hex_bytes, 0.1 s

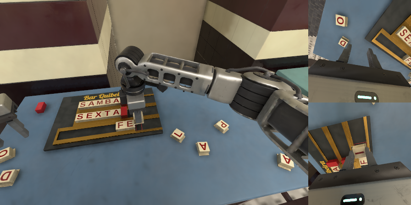R -57 394 321, 1 100 0, 20 0 -98, 33. L -387 346 204, 0 100 0, 86 0 51, 48. Base. Head 0 46. Camera 468, 0 72 70, 100 0 0

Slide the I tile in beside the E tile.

81780C81480080080ECD480080080080080080090C800800800800800
